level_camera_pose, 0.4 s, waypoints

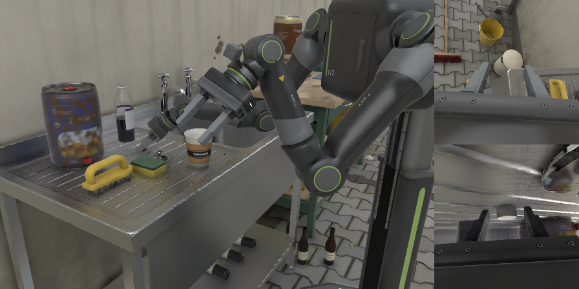R -260 462 1212, -73 68 7, -10 0 -100, 55. L -45 226 682, -66 66 -34, -68 -34 65, 55. Camera 756, 0 35 94, 100 0 0
R435615553427568507490500400055 L489557421434566466432466565055

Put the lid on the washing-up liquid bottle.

R435616553427568507490500400026
